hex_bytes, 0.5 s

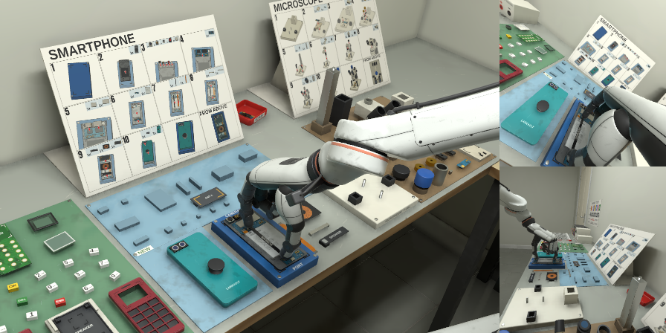R 108 694 791, 0 100 0, -66 0 75, 53, tips 21 16 177, 21 117 178, 9 62 105, -14 57 94, -30 56 83. Base. Camera 740, 6 57 82, 99 -11 0

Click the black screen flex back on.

7FD7F98488008008009E48008008008008008008008008008008008008007F380D800800800
